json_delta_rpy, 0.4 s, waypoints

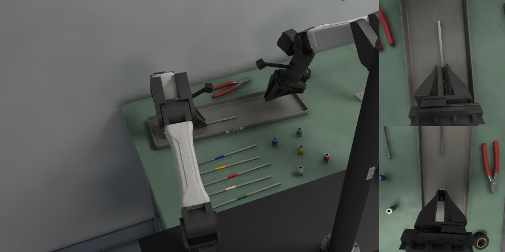R 528 -105 70, 14 34 -93, 98 -17 9, 15. L 552 113 19, 5 -47 -88, -99 8 -9, 22. Camera -517 470 989, 72 -21 -66, -33 -94 -7

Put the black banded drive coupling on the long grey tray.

{"right": {"position": {"x": -0.5, "y": 8.2, "z": -37.5}, "rotation": {"roll": 4.4, "pitch": 1.9, "yaw": 3.1}, "grip": 0.13}, "left": {"position": {"x": -4.1, "y": 13.2, "z": 34.9}, "rotation": {"roll": 0.6, "pitch": 0.4, "yaw": 0.1}, "grip": 0.29}}
